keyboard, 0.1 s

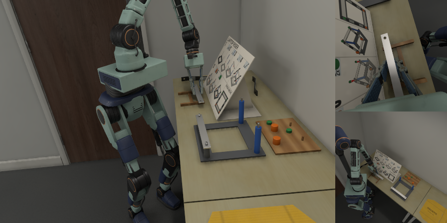R 96 521 1207, 3 91 -41, -100 1 -5, 25. Base. Camera 566, -5 46 89, 99 11 0

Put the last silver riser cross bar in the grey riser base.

> d2 r14 s6 x25
